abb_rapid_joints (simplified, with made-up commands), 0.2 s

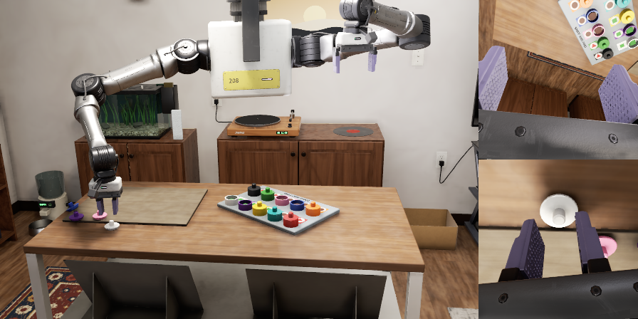R joints 43 72 -76 93 -107 60 23, 410 -501 73, 0 0 -100, 1 -100 0, 34. L joints 107 57 -84 113 107 -105 59, 448 280 502, 0 0 -100, 0 -100 0, 94. Torso joints 717. Base. Camera 1953 -140 705, -95 4 -30, 6 100 -3
T_ROB_R: MoveAbsJ [43.1,72.4,-76.2,92.9,-106.7,59.9,22.9], v10, fine, tool0;
T_ROB_R: g_MoveTo 34.0;
T_ROB_L: MoveAbsJ [106.9,57.0,-84.2,112.9,106.7,-104.5,58.6], v10, fine, tool0;
T_ROB_L: g_MoveTo 94.0;
Set_torso [717.0];
Set_base [0.0,0.0,0.0];

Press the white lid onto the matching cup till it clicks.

T_ROB_R: MoveAbsJ [42.8,72.1,-76.3,92.6,-107.2,59.5,23.4], v30, fine, tool0;
Set_base [0.0,0.1,0.0];
